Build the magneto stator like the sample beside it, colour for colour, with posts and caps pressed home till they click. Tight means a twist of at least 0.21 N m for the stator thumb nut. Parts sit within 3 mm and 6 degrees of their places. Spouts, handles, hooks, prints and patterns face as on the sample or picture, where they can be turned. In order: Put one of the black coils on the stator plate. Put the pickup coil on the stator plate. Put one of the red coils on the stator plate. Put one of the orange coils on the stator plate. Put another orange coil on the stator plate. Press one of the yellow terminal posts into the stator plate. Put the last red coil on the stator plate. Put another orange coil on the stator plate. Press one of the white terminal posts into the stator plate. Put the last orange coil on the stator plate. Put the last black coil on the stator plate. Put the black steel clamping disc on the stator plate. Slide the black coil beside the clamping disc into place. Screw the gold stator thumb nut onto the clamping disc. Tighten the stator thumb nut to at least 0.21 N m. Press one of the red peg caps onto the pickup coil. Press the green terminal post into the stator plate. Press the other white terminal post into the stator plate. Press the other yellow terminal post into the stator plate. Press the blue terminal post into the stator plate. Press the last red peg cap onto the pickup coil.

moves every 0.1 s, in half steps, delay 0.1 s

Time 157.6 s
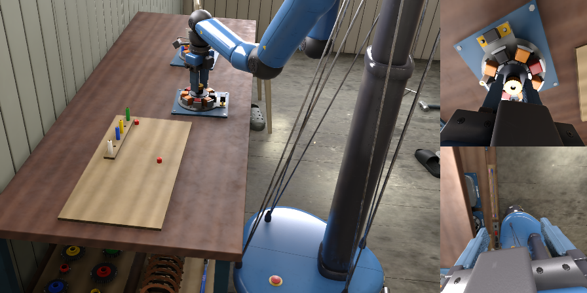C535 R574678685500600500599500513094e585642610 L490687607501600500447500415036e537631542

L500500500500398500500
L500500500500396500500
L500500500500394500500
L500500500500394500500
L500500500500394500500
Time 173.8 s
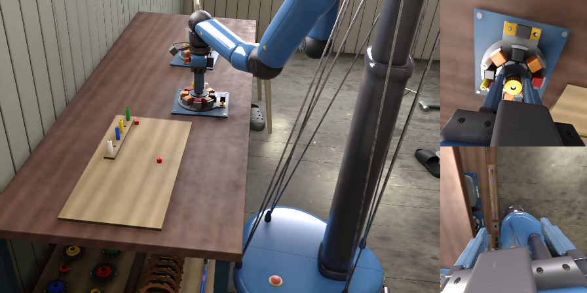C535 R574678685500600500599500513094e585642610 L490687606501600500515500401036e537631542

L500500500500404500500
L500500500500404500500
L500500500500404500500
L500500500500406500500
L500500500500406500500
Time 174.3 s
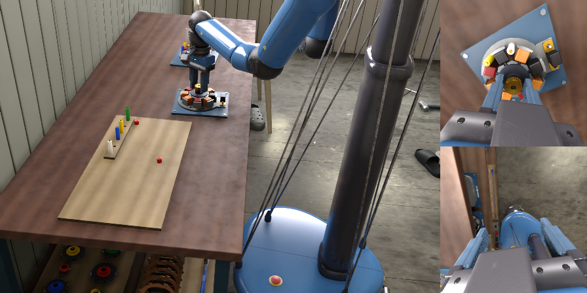C535 R574678685500600500599500513094e585642610 L490687606500600500587500451036e537632542

L500498500500404500500
L500498500500404500500
L500500500500404500500
L500500500500404500500
L500498500500404500500
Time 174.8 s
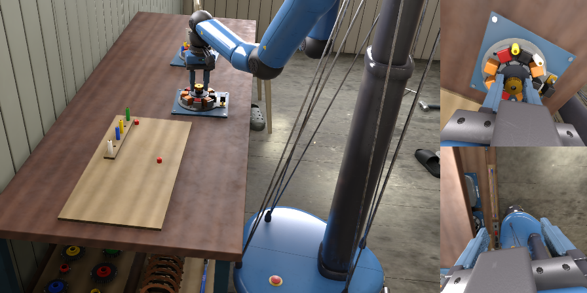C535 R574678685500600500599500513094e585642610 L490687607500600500595500530036e537631542

L500498500500404500500
L500500500500404500500
L500500500502404500500
L500500500502408500500
L502500498500430500500
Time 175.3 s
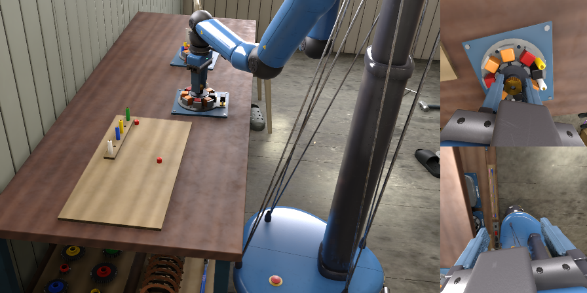C535 R574678685500600500599500513094e585642610 L490687607500600500526500597036e537631542

L502500498500454500500
L500500500500478500500
hold
L500498500500500500500
L500498500500500500464
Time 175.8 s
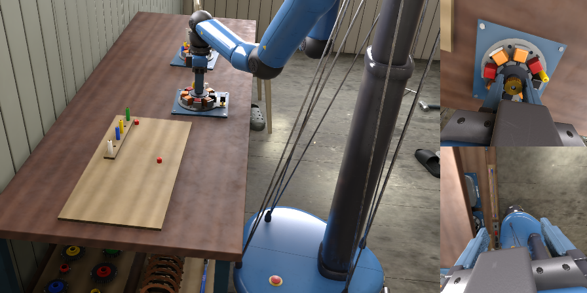C535 R574678685500600500599500513094e585642610 L490687606500600500496500600036e537631542

hold
L500500500
hold
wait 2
L500500500500502500500
L500502500500516500500
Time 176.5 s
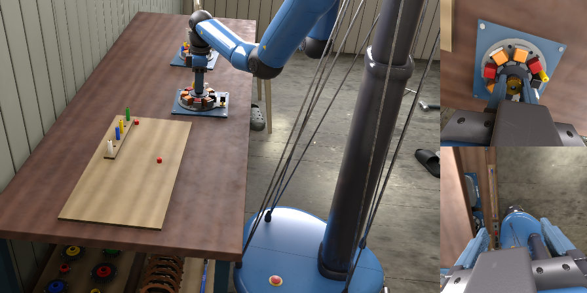C535 R574678685500600500599500513094e585642610 L490687606500600500497500600027e537631542

L500502500500534500500
L500502500500564500500
L500502500500590500500
L500502500500600500500
L500502500500602500500
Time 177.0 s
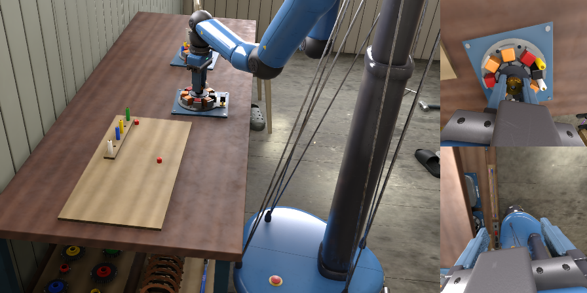C535 R574678685500600500599500513094e585642610 L490687607500600500558500582027e537631542

L500502500500604500500
L500502500500604500500
L500502500500602500500
L500502500500602500500
L500502498500604500500
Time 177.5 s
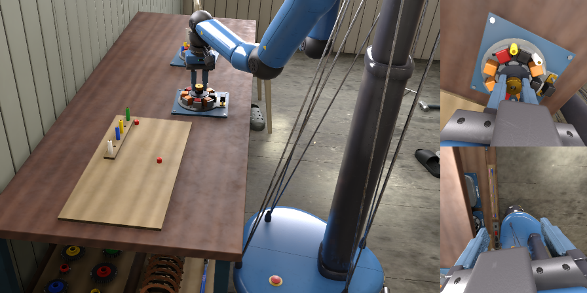C535 R574678685500600500599500513094e585642610 L490687607500600500600500499027e537631542

L500502498500604500500
L500502498500602500500
L500502500500602500500
L500502500500602502500
L500502500500602502500
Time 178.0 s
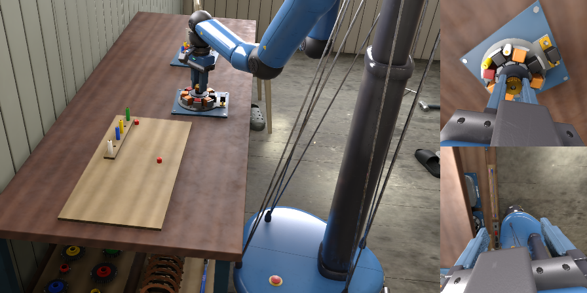C535 R574678685500600500599500513094e585642610 L490687607500600500555500417027e537631542

L500502500500602500500
L498502500500598500500
L498502500500578502500
L500504500500552502500
L500504500500528500500
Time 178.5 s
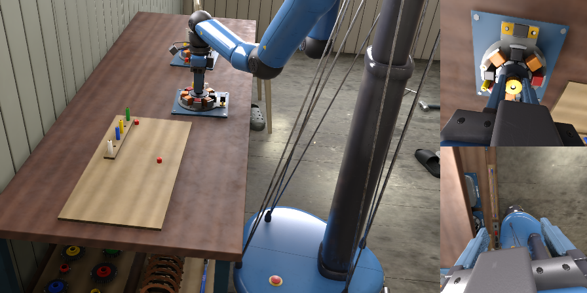C535 R574678685500600500599500513094e585642610 L490688606500600500484500401029e537631542

hold
hold
L500504500500502500511
hold
hold
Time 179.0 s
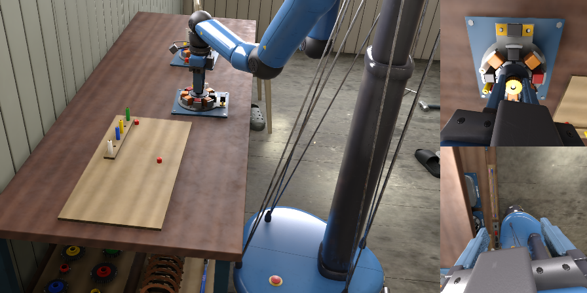C535 R574678685500600500599500513094e585642610 L490688606500600500480500402035e537631542

hold
L502496500
L502484500
L499472496500498500488
L493464475500492500500
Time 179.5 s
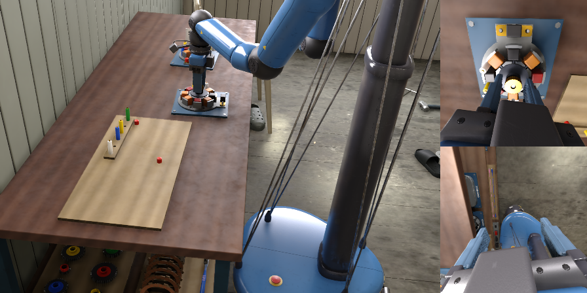C535 R574678685500600500599500513094e585642610 L490685606500600500480500402040e537631542

L487464445500484500500
L478478410500472500500
L473494385500464500500
L469504371500460498500
L469508369498460498500
